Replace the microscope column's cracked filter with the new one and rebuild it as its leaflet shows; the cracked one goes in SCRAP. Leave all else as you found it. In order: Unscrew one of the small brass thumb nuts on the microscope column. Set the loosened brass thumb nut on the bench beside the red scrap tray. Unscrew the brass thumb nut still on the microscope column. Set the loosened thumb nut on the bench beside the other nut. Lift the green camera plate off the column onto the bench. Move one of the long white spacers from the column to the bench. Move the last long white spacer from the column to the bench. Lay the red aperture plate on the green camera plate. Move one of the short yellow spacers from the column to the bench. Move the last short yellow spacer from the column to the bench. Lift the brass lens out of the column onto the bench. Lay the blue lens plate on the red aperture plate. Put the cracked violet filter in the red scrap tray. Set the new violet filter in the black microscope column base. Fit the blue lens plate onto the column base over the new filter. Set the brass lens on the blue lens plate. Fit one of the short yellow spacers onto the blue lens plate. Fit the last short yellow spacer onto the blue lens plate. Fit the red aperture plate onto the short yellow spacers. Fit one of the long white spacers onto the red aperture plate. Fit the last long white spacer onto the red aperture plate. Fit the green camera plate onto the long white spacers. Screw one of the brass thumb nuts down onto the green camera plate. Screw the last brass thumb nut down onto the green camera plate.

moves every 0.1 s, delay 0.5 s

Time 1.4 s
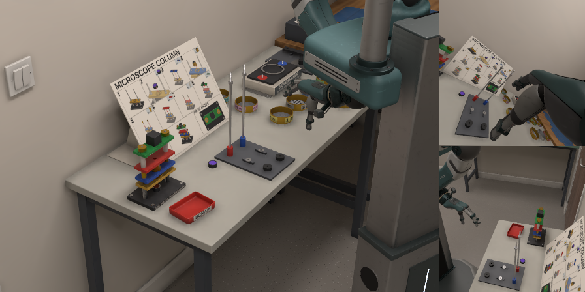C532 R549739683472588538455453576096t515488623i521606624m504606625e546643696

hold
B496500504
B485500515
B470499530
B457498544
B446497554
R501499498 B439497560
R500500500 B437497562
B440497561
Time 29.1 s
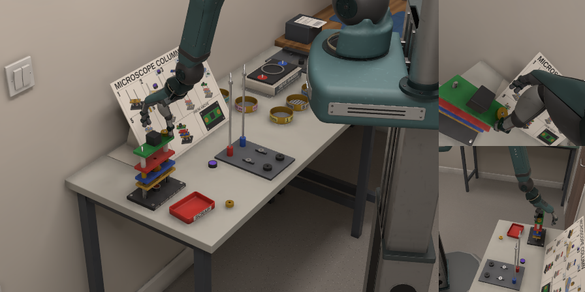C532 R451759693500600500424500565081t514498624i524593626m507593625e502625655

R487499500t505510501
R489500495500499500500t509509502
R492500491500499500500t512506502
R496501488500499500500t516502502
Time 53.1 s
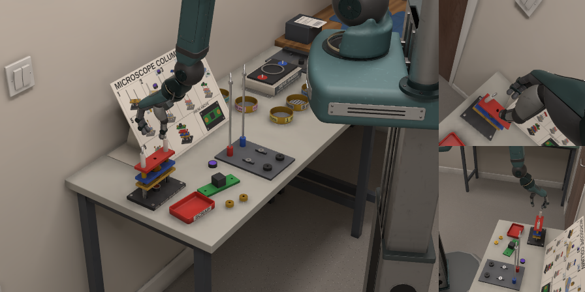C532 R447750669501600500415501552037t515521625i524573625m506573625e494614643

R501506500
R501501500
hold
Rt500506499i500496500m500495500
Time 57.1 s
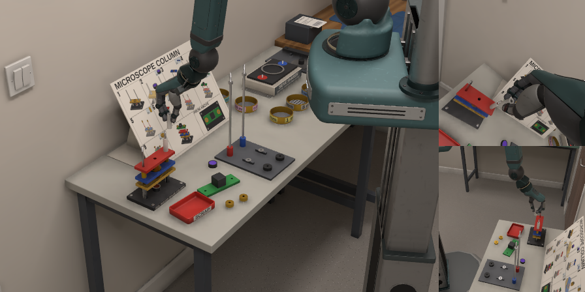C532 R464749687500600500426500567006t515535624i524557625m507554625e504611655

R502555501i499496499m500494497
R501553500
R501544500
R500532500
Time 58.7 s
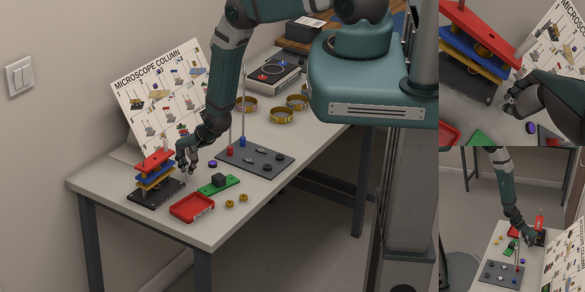C532 R472796694500600500431500573005t516535624i524557625m506553625e511658658

Rt500502500i500499500m500499500
R500499500t500499500i500501500m500501500
R500498500t500497500i500503500m500503500
R500496500t500495500i500506500m500505500
R500488500t500490500i500511500m500515500
R500477500t500493500i500508500m500512500
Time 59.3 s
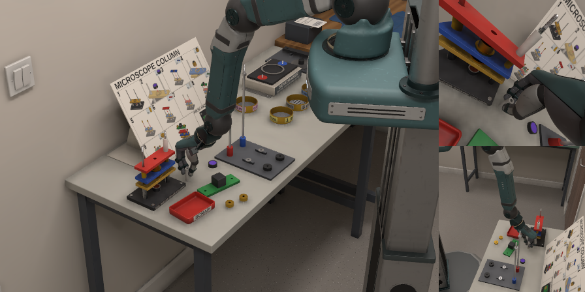C532 R472796693500600500431500573006t516534624i524557625m506553625e511659658

R499461500t500497500m500508500
R499450500
R497445499500499500500
R495445498
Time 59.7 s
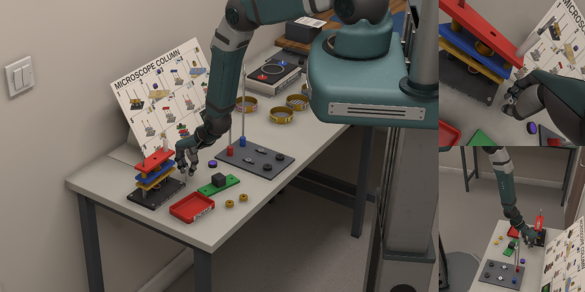C532 R472794693500600500431500573017t516529624i524563625m506560625e510657658

R492445497500498499500
R489446495499498499500
R481452492499496500500
R474461489500495500500
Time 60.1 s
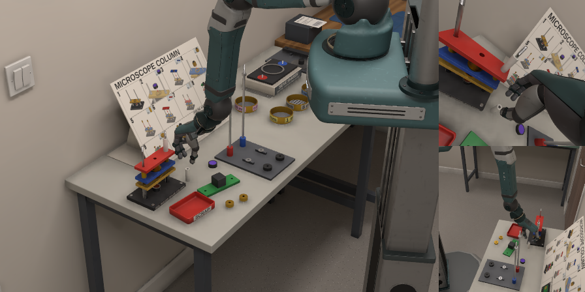C532 R472779693500600500431500573027t516526624i524567625m506568625e507637661

R473482489500494500500
R477503490500495500500
R485527494
R493541497
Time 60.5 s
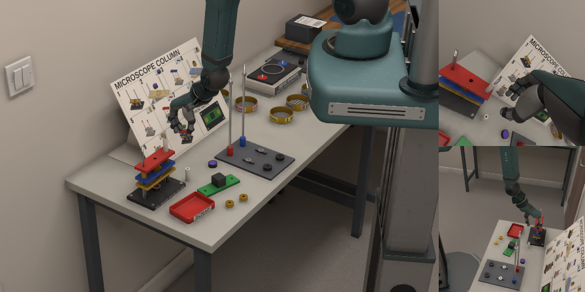C532 R467754691500600500428500570027t516526624i524567625m506568625e506616658

R498542499
R500531499500500500500
R500517499
hold
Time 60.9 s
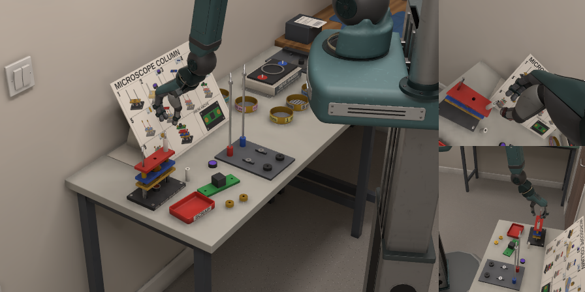C532 R458751688500600501424499565027t516526624i524567625m506568625e502617655

hold
hold
Rt499504500i500495500m500495500
hold
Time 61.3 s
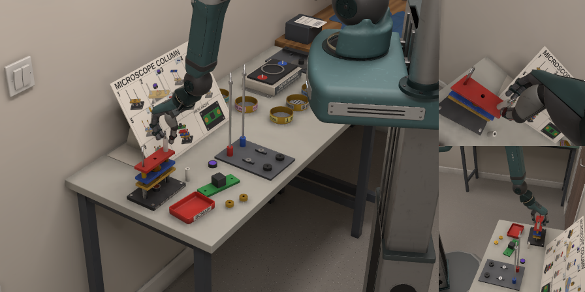C532 R457766688500600500424500565027t516526624i524567625m506568625e501630655

Rt500504500i499495500m500495500
Rt500504500i499495500m500495500
Ri500495500m500495500
Rt500503500i500495500m500495500
Rt500503500i500495500m500494500
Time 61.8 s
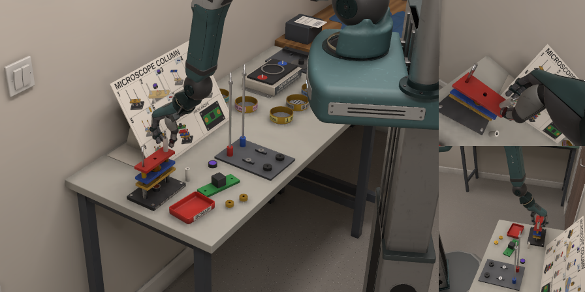C532 R457767687500600500424500565023t515528624i524565625m506566625e501630655

Rt500504500i500495500m500494500
Ri500499499m500500499
R501500500t500501500i500498499m500498499
Rt501505499i499497499m500496498
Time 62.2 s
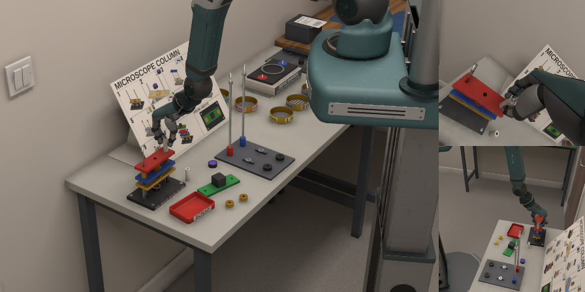C532 R457767688500600500424500565012t515532624i524559625m506559626e501630655

Rt501506498i499495499
R500494500
R500484500t500506498i499494498m499495498
R500469500
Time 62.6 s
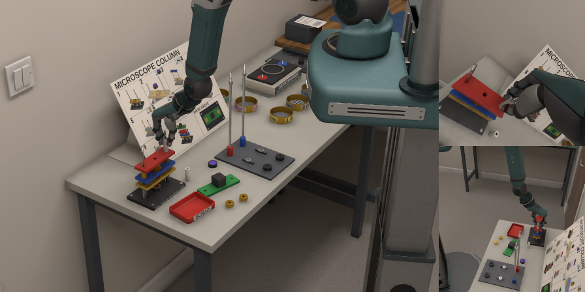C532 R457767688500600500424500565008t515534624i524556625m506557626e501630655

R500455500
R501451500
R502458500t501507498
R505476503500501499500t501509497
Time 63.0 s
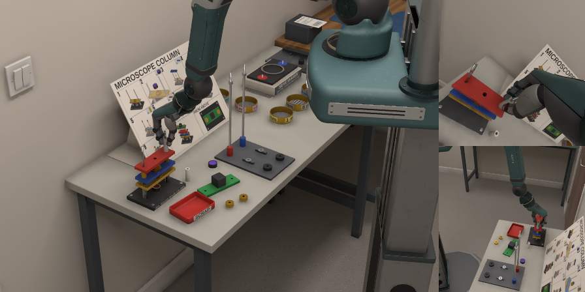C532 R457765688500600500424500565006t515535624i524556626m507556626e501627655

R510499507500502500500t501508498
R517522510500504500500t501507498i499496499m500497499
R522538513499505500500
R524545514500506500500
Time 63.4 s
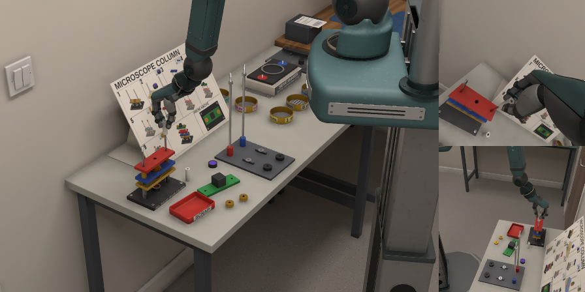C532 R457748688500600500424499565005t515535624i524554625m506554625e503610654

R525548515500506500500
R525549514500506500500t502508498i498495498m500496498
R524549514500505500500t502510497
R520550512501504500500i498494498m500495498
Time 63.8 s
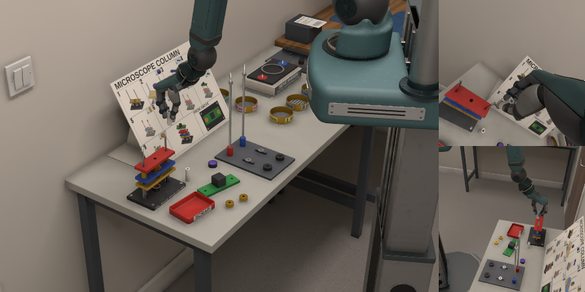C532 R462750690500600500427500568005t515535624i525555626m506555625e505615657

R513552508501503500500
R507548504
R503538501
R501524500
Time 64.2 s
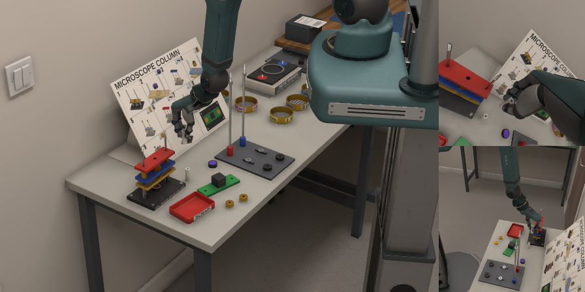C532 R472770696500600499433500574005t515535624i524554626m506555626e509634663

R501510500
Rt501507498i499496498m500498499
hold
R500500500
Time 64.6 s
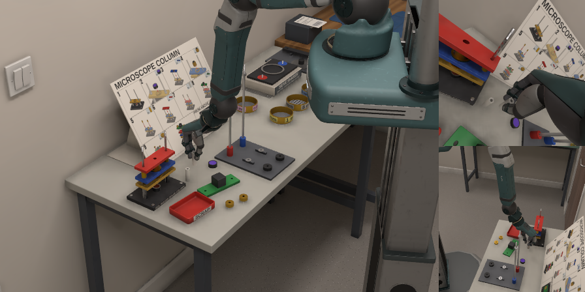C532 R477790699500600500435500576004t515535624i524555626m506554626e513654662

R500502500
R500507500
R500508500
hold
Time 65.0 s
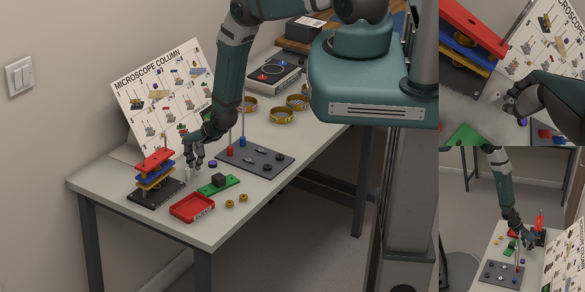C532 R477794699500600500435500576005t515535624i524555626m506555626e514657661

hold
hold
hold
Rt500503499i499498499m500498499
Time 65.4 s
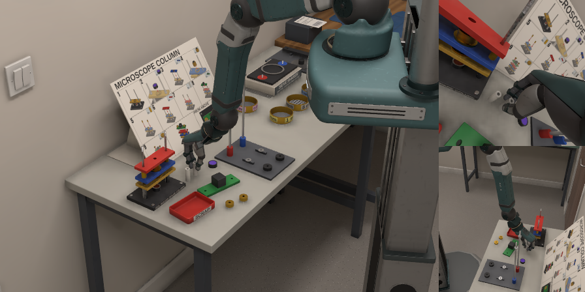C532 R477796699500600500435500576005t515535624i524555625m506555626e514659661

R500499500t500501500i500500501m500499500
R500498500t500498500i500502500m500502500
R499496500t500496500i500504500m500505500
R500486500t500489500i501513499m500514499
R500474500t500478500i500525499m500525499
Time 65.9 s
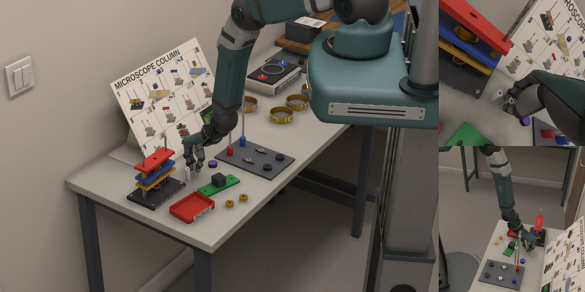C532 R477796699500600500435500576005t515535624i524555625m506555626e514659661

R498459499t500480500i500523500m500523500
R496448497500499500500t500487500
R493442494500498500500
R488443490499497500500
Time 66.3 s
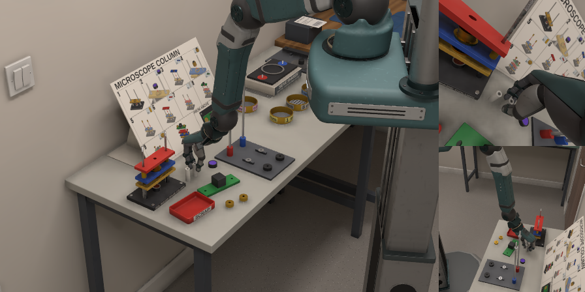C532 R477794699500600500435500576015t515530624i524560626m506561626e514656661

R481448484499495499500
R474453479499493499500
R466463473500491500500
R460475469500490500500
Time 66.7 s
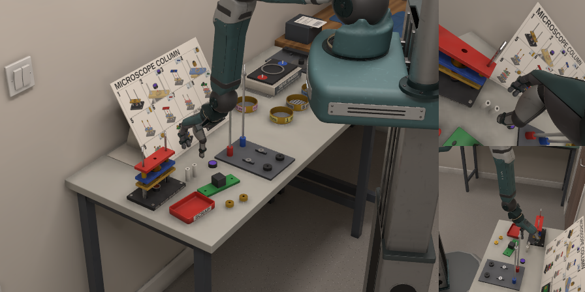C532 R476774698500600501434499575057t515511624i524583626m506583626e510636664

R459496467500489500500
R463516470500491500500
R474537478499494500500
R484548487500496500500
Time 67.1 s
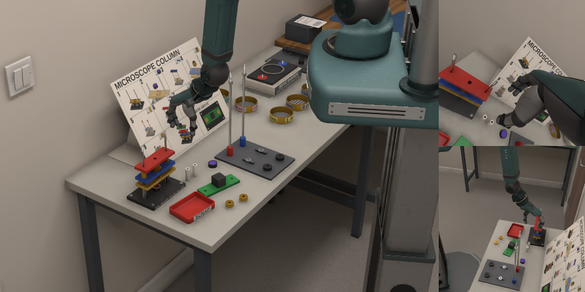C532 R466755690500600500428500569058t515510624i524583626m506583626e505617658

R493546494
R498535498
R500519499
R501507499
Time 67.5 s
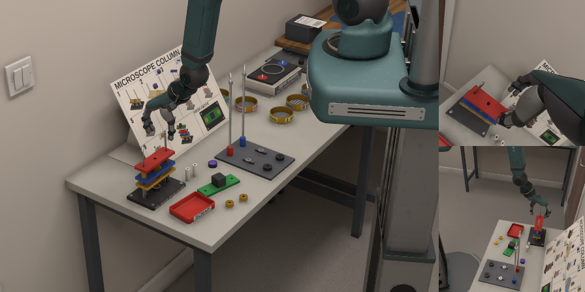C532 R452760679500600500419500559058t515510624i524583626m506583626e498623650

R500501500
hold
Rt500507500i500495500m500495500
hold
